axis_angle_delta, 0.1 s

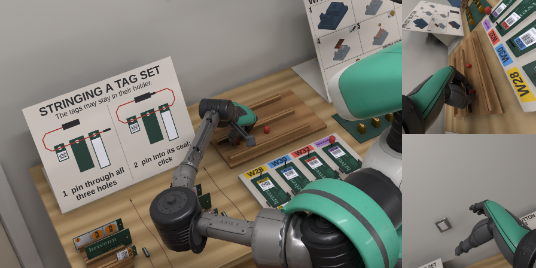R 457 -237 1324, 80 49 -34, 59 -75 31, 96, tips 15 -12 123, 21 106 124, 4 106 125, -13 107 122, -28 104 102. L 524 -71 881, 27 -1 -96, 5 100 0, 3, tips 15 -33 124, 16 -58 125, 7 -44 71, -10 -40 63, -21 -39 57. Camera -266 766 1995, 54 -49 -69, -71 -70 -7

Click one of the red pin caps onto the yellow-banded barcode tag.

right position: 0.0 0.0 0.0
left position: 0.0 0.0 0.0; gripper: 0.0; thumb: 0.1 -0.9 -0.3; index: 0.1 0.9 -0.3; middle: 0.0 0.0 -0.3; ring: 0.0 0.0 -0.2; little: 0.1 0.0 -0.3
